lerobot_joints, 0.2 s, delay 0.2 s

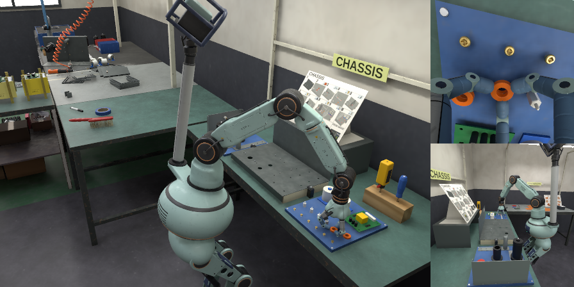R joints 48 41 96 11 38 -129, 330 -397 0, 0 0 -100, 30 96 0, 24, tips 0 -21 132, 18 10 131, -16 10 132. Torso joints 250. Base. Camera -599 -1187 961, 40 80 -45, 90 -44 0
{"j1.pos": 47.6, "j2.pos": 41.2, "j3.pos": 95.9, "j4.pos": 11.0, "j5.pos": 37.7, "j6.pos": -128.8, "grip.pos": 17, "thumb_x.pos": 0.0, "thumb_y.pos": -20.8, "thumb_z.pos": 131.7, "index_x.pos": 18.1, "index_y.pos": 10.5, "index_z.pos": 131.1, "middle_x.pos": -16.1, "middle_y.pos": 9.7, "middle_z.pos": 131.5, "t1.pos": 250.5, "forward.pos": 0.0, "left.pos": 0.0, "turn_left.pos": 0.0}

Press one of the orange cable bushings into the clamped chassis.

{"j1.pos": 46.2, "j2.pos": 35.3, "j3.pos": 99.9, "j4.pos": 10.3, "j5.pos": 39.3, "j6.pos": -126.7, "grip.pos": 6, "thumb_x.pos": 0.0, "thumb_y.pos": -17.1, "thumb_z.pos": 129.8, "index_x.pos": 13.1, "index_y.pos": 7.5, "index_z.pos": 129.1, "middle_x.pos": -11.4, "middle_y.pos": 6.3, "middle_z.pos": 128.5, "t1.pos": 250.5, "forward.pos": -0.1, "left.pos": 0.0, "turn_left.pos": 0.0}
